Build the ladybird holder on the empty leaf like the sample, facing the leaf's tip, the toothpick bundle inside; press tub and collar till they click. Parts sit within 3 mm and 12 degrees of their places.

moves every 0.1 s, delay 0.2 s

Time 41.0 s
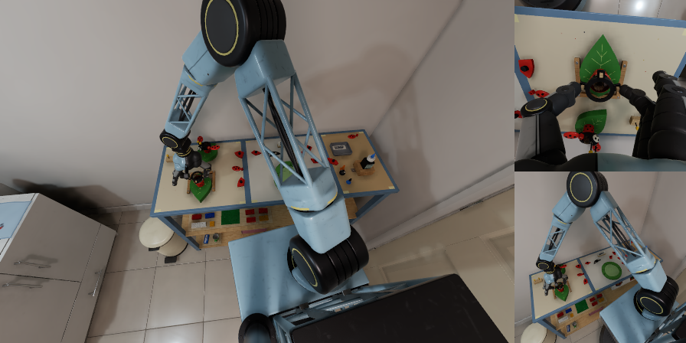C556 R426701373500600500401500488067t500454676i530597676m500544678r470603674e494541349

hold
hold
R503504501499500504500
R505508501498501509500
R506510501498501510500
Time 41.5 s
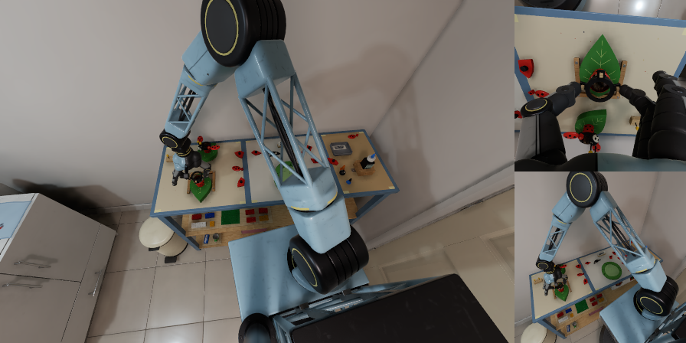C556 R426701373499600500401499488067t500454676i530597676m500544678r470603674e495541349

R504509500499500508500
R501507500
R501506500
R500504500500500501500
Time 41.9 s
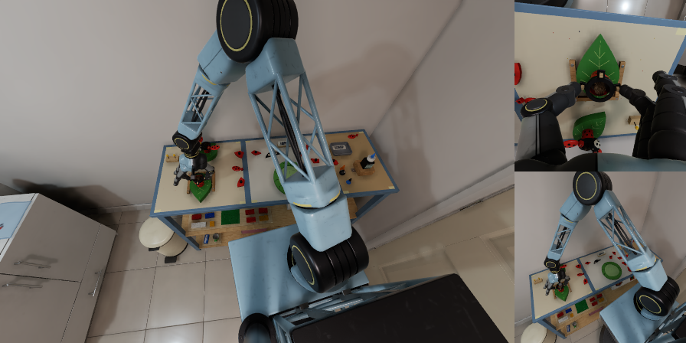C556 R428705373487599498401487489067t500454676i530597676m500544678r470603674e500542353

R498502499
R498501499500500500500
R498501500500500499500
R498501500500500496500
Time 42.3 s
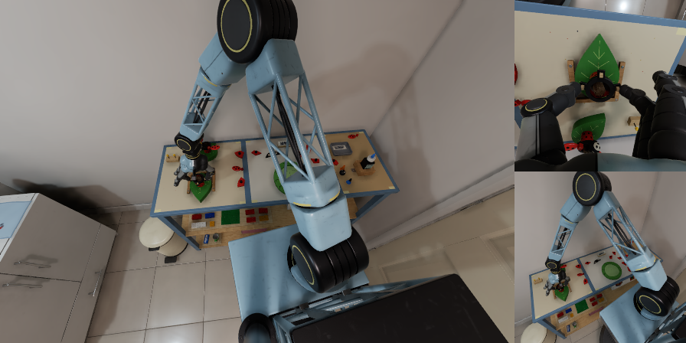C556 R427706373486599498402486489067t500454676i530597676m500544678r470603674e500543354

R497501500501500493500
R497502500501500492500
R498502500501500492500
R499501500501500495500
